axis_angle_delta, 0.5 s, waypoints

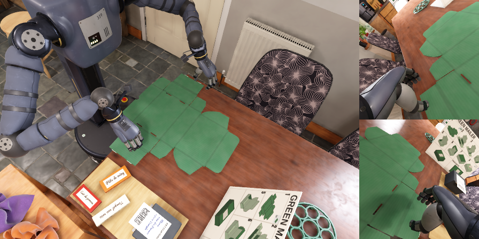R 431 -190 817, -14 0 -99, 99 1 -14, 56, tips 15 11 124, 21 82 125, 4 82 125, -13 83 122, -28 84 109. L 489 247 806, -14 0 -99, -99 -1 14, 56, tips 15 -11 125, 21 -82 125, 4 -82 125, -12 -83 122, -27 -85 109. Base. Camera 795 -444 1612, -28 47 -84, 81 59 6

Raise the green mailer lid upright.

right position: 0.0 -0.1 -0.1; rotation: 0.04 0.24 0.97 0.9; gripper: 5.6; thumb: 0.0 -0.1 0.0; index: 0.0 0.0 0.0; middle: 0.0 0.0 0.0; ring: 0.0 0.1 0.0
left position: 3.6 0.1 0.0; rotation: -0.52 0.03 0.85 0.6; gripper: 5.6; thumb: 0.0 0.0 0.0; index: 0.0 0.1 0.0; middle: 0.0 0.0 0.0; ring: 0.0 0.0 0.0
base: -3.5 0.0 0.0
